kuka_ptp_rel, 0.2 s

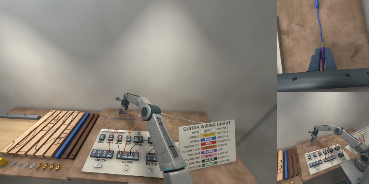R joints -13 71 30 45 -5 58 119, 698 384 84, -2 44 -90, 99 -8 -6, 10. Torso joints 586. Base. Camera 13 155 770, 85 5 -53, 6 -100 0

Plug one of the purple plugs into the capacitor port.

PTP_REL {A1 -3.37, A2 -3.78, A3 -4.46, A4 3.57, A5 -2.38, A6 3.52, A7 6.25}
GRIP(0.1)
